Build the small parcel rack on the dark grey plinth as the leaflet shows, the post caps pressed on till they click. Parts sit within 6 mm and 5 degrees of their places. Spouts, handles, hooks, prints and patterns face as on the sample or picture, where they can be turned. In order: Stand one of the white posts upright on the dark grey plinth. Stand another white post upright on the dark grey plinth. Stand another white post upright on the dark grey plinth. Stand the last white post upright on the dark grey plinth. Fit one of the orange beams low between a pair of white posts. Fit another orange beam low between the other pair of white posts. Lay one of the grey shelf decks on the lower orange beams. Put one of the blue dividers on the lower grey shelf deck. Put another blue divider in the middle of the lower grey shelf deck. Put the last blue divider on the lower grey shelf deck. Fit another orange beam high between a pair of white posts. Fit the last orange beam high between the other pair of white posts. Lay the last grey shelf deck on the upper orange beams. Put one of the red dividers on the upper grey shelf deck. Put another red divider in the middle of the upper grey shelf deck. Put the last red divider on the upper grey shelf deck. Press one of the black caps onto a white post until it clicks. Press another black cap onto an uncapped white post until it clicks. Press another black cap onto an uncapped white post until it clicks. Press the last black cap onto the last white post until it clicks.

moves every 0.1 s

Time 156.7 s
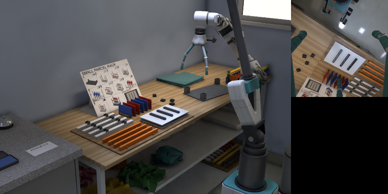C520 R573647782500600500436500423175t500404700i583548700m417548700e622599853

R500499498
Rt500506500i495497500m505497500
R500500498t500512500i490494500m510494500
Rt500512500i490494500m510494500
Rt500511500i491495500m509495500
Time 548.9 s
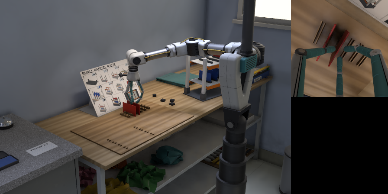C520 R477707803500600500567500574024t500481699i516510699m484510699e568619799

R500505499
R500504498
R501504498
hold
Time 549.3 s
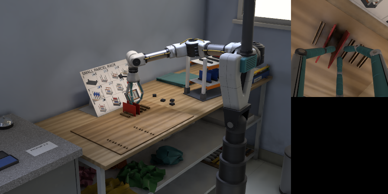C520 R477709803500600500567500574024t500481699i516510699m484510699e568620799

hold
hold
hold
Rt500504500i496497500m503498500
hold
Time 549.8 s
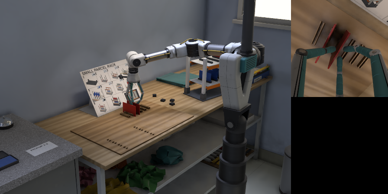C520 R477709803500600500567500574020t500484699i514508699m486509699e568620799

Rt500505500m503498500
Rt500504500i496498500m503498500
Rt500504500i496498500m503498500
Rt500504500i496498500m503498500
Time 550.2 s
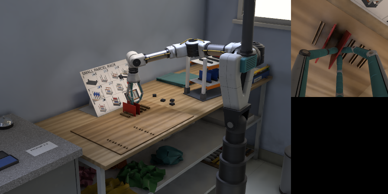C520 R477709803500600500567500574011t500489699i510506699m489507699e568620799

Rt500504500i496498500m503498500
Rt500505500i496497500m503498500
Rt500499500i500499500m503498500
Rm504497500
Rm504497500
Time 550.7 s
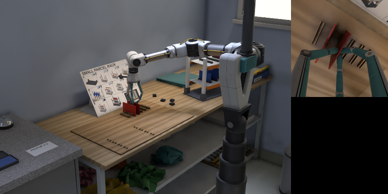C520 R477709803500600500567500574006t500489700i508505700m493505700e568620799

Rm504497500
Rt500502499i498499499m502499499
Rt500507498i492496497m507496497
R500499499t500511496i487492495m512492494
Rt500513495i485491493m515491492
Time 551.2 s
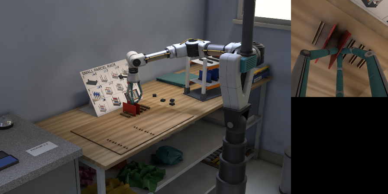C520 R477709803500600500567500574001t500491699i505504699m496503699e568620799

Ri487492494m514491493
Ri486491494
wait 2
R501491498
R501482499
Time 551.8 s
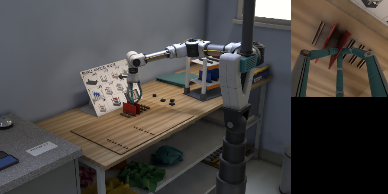C520 R477709803500600500567500574000t500491699i505503699m496503699e568620799

R504465501e506482506
R510452505e510474511
R519443512500501500500e518468518
R529442518e529468524
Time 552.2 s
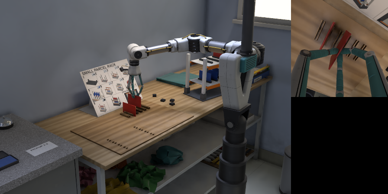C520 R480696805500600500567500574000t500491699i505503699m496503699e572612803

R537445523
R542448527500501499500
R545451529500502499500
R546453531
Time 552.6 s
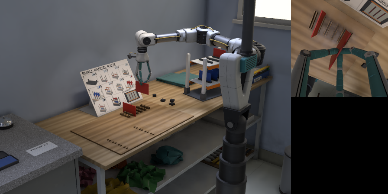C520 R493678814500600500568500573000t500491699i505503699m496503699e585603813

R548456532500502499500e543480521
R549459532500502499500e545482519
R550460532500502499500e545481516
R551462533500502499500
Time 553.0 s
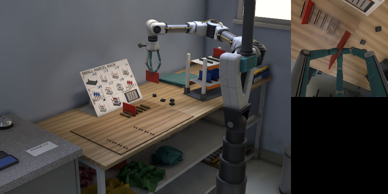C520 R509664826500600501570499571000t500491699i505503699m496503699e601596820

R552464534500502499500
R552464535500502499500
R552465535501502499500
R553467535501502499500
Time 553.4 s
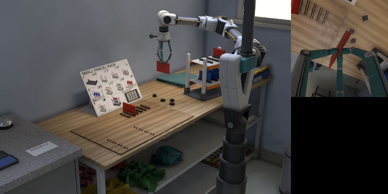C520 R527652838501600501572499570000t500491699i505503699m496503699e617592824

R553469535501502499500e541492505
R554469536500502500500
R555470536500503500500
R555472536
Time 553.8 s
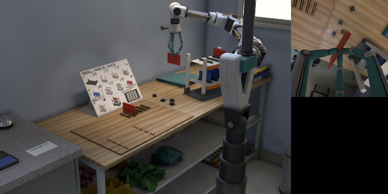C520 R543643849501600501573499568000t500491699i505503699m496503699e631590825

R555474537501502499500
R555475537501502499500e529498500
R556476537501502499500e528498499
R557478537500503499500e526498498
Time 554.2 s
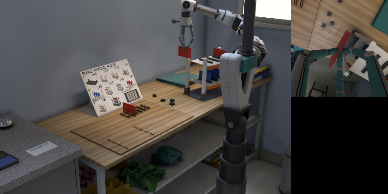C520 R564634864501600501575498566000t500491699i505503699m496503699e643589825

R557480538e525500497
R558482538501502499500e522496497
R558485539501502499500e522495495
R558488538501503499500e518496496
